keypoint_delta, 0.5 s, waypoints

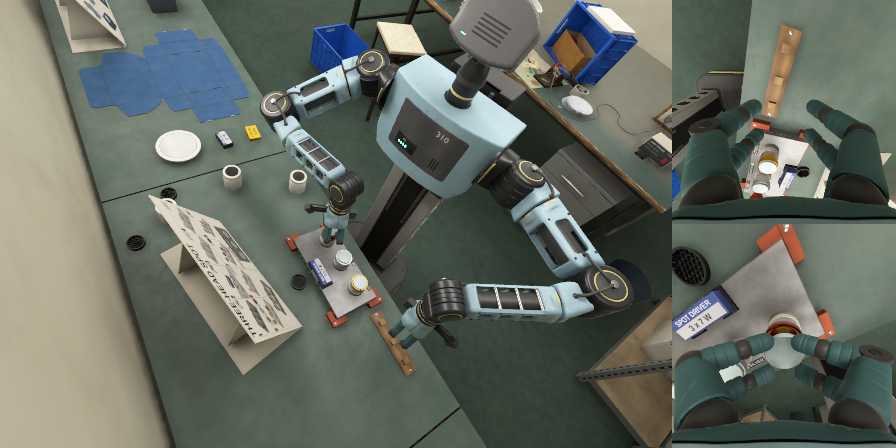R 150 849 496, 0 100 0, -2 0 100, 14, tips 19 -16 109, 19 14 108, -19 18 109, -19 -17 109. L 334 792 203, 0 100 0, -70 0 -72, 46, tips 19 31 131, 19 -31 131, -19 -32 131, -19 31 131. Base. Camera 944, 17 84 52, 98 -19 0

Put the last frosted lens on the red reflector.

R501518499500499505500499496t500501500i500500500m500499499r500501500 L500500500497500497503500503t501500500i500500500m500500500r500500500 B500500500
